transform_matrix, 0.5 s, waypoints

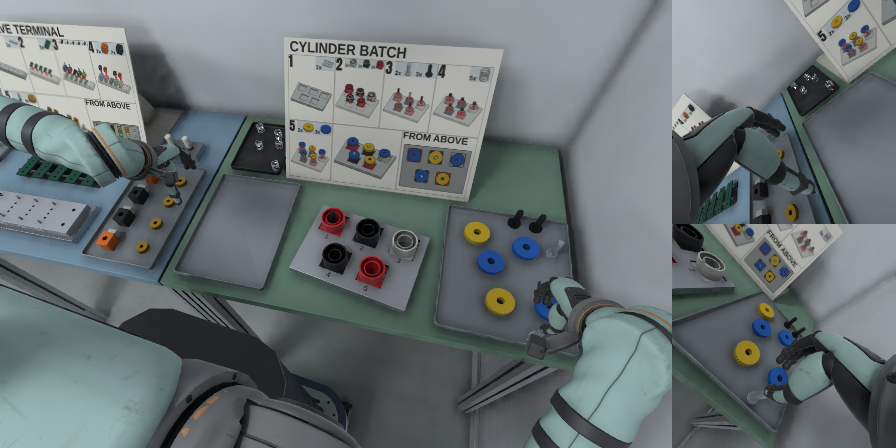R 345 -498 92, 0 1 -100, 99 11 0, 32, tips 12 17 104, 20 62 105, 6 62 105. L 403 179 131, 0 -1 -100, -96 -27 0, 76, tips 13 6 104, 17 -83 105, 3 -83 105. Base. Camera 74 -296 661, 50 24 -83, 32 -94 -8
right matrix: -0.107 0.994 0.001 0.345 0.994 0.107 0.009 -0.498 0.009 0.002 -1.000 0.092; gripper: 0.032; thumb: 0.012 0.017 0.104; index: 0.020 0.062 0.105; middle: 0.006 0.062 0.105
left matrix: 0.272 -0.962 0.002 0.403 -0.962 -0.272 -0.006 0.179 0.006 0.000 -1.000 0.131; gripper: 0.076; thumb: 0.013 0.006 0.104; index: 0.017 -0.083 0.105; middle: 0.003 -0.083 0.105
base: 0.000 0.000 0.000

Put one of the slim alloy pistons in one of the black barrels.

right matrix: -0.099 0.995 0.004 0.340 0.995 0.098 0.000 -0.520 0.000 0.004 -1.000 0.072
left matrix: 0.272 -0.962 0.002 0.403 -0.962 -0.272 -0.006 0.180 0.006 -0.001 -1.000 0.131; thumb: 0.013 0.005 0.104
